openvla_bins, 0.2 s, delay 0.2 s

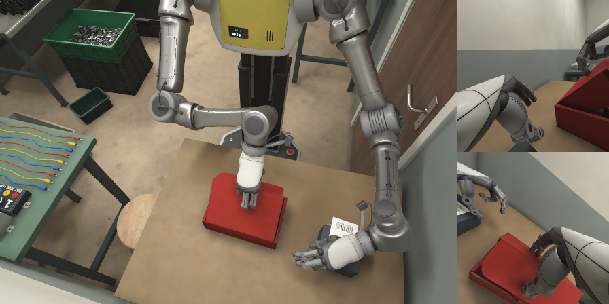R 77 122 862, 8 52 85, -31 82 -48, 65, tips 12 10 134, 26 91 135, 7 91 135, -11 44 71. L 221 283 812, -52 30 80, 74 -30 60, 55, tips 13 -15 134, 26 -86 135, 7 -86 135, -11 -44 72. Base. Camera 1808, -7 -53 -84

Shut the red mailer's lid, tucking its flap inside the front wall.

128 128 128 128 128 128 152 129 129 128 128 128 128 128 128 128 128 128 128 113 131 144 128 128 128 134 128 128 128 128 128 128 128 128 128 128 128 128 128 128 128
